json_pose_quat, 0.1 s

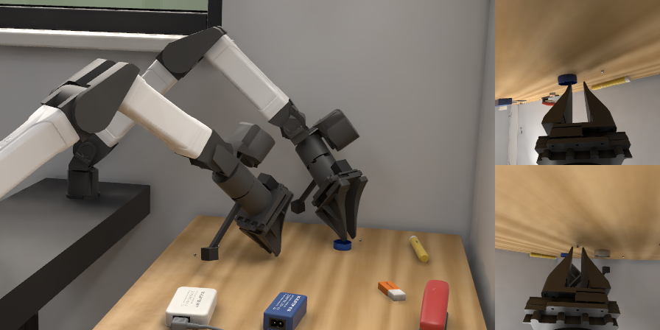R 472 176 817, 48 56 -67, -76 65 -1, 16. L 602 287 824, 58 -46 -67, 66 75 5, 21. Camera 664 -1249 1272, -16 97 -20, 98 17 3
{"right": {"position": [0.472, 0.176, 0.817], "rotation": [0.369, -0.387, 0.829, 0.165], "gripper": 0.016}, "left": {"position": [0.602, 0.287, 0.824], "rotation": [0.388, 0.330, 0.852, -0.122], "gripper": 0.021}}

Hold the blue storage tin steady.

{"right": {"position": [0.473, 0.178, 0.813], "rotation": [0.370, -0.386, 0.828, 0.166]}, "left": {"position": [0.602, 0.287, 0.817], "rotation": [0.386, 0.329, 0.853, -0.123]}}
